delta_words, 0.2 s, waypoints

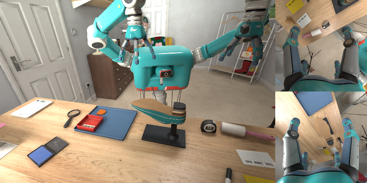R -9 126 572, 0 100 0, 100 0 -1, 126, tips 0 -73 123, 72 0 123, 0 72 123, -72 0 123. L 398 135 517, 0 100 0, -100 0 1, 126, tips 0 73 123, 73 0 123, 0 -73 123, -73 0 123. Base. Camera 543, -2 46 89, 100 5 0

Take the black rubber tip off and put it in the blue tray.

R right 8 down 6 near 3 tipaway 0 close 12t500512500i488500500m500488500r512500500 L right 4 down 9 away 4 tipaway 0 close 11t500488500i488500500m500512500r512500500 B500500500
